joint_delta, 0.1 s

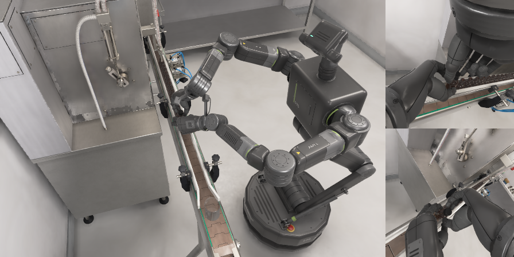R joints 116 17 -102 74 75 -105 110, 598 -146 1017, 0 -1 -100, 50 -86 1, 30, tips 15 24 124, 24 69 125, 7 69 125, -10 40 66, -21 39 59. L joints 94 16 -91 85 -129 33 -71, 595 -145 974, 0 -81 -59, -100 0 0, 25, tips 15 -30 124, 24 -70 125, 6 -70 125, -10 -43 56, -22 -42 51. Torso joints 225. Camera 757 784 1884, -15 -68 -72, -97 26 -4

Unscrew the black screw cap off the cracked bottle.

R499498500496499501498492t500504500i500496500m500495500r500500500l500500500 L500500500500501500500485t504465484i498518495m499517493r500500500l500500500
